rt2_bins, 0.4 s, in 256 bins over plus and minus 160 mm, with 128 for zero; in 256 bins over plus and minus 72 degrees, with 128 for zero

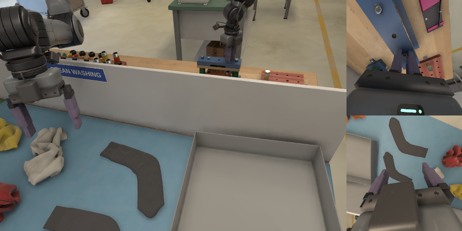R 598 -221 386, 24 0 -97, 0 -100 0, 94. L 35 398 156, 0 0 -100, -40 92 0, 16. Base. Camera 1017 15 727, -75 6 -66, 16 98 -9

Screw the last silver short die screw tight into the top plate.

0 128 128 128 128 128 128 0 128 128 128 128 128 157 250 128 128 128
